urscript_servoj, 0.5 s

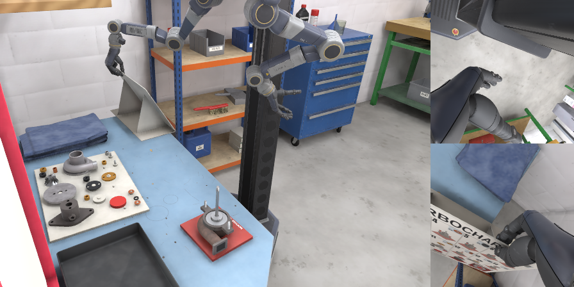R joints 58 45 -33 57 27 -88 -35, 437 -518 248, -48 -6 -88, 87 7 -48, 0, tips 14 40 124, 23 50 125, 6 52 125, -10 43 56, -22 42 51. L joints -17 -63 -17 120 -1 -103 0, -148 184 270, -91 39 -14, -2 29 96, 96, tips 15 12 123, 21 -106 124, 4 -106 125, -13 -107 122, -28 -104 102. Torso joints 796. Base. Camera 786 1285 869, -39 -77 -50, -90 44 3
servoj([1.0055, 0.7818, -0.5807, 0.9874, 0.4626, -1.5409, -0.6178]) # right
rq_move(255) # right
set_thumb([0.014, 0.040, 0.124]) # right
set_index([0.023, 0.050, 0.125]) # right
set_middle([0.006, 0.052, 0.125]) # right
set_ring([-0.010, 0.043, 0.056]) # right
set_little([-0.022, 0.042, 0.051]) # right
servoj([-0.2987, -1.0929, -0.2998, 2.0895, -0.0088, -1.7965, 0.0041]) # left
rq_move(0) # left
set_thumb([0.015, 0.012, 0.123]) # left
set_index([0.021, -0.106, 0.124]) # left
set_middle([0.004, -0.106, 0.125]) # left
set_ring([-0.013, -0.107, 0.122]) # left
set_little([-0.028, -0.104, 0.102]) # left
set_torso([0.796])
set_base([0.000, 0.000, 0.0000])

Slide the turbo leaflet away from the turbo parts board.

servoj([1.0031, 0.7771, -0.5829, 0.9939, 0.4615, -1.5421, -0.6123]) # right
set_thumb([0.014, 0.037, 0.124]) # right
set_index([0.023, 0.053, 0.126]) # right
set_middle([0.006, 0.054, 0.125]) # right
set_ring([-0.010, 0.043, 0.055]) # right
set_base([0.000, 0.000, 0.0003])
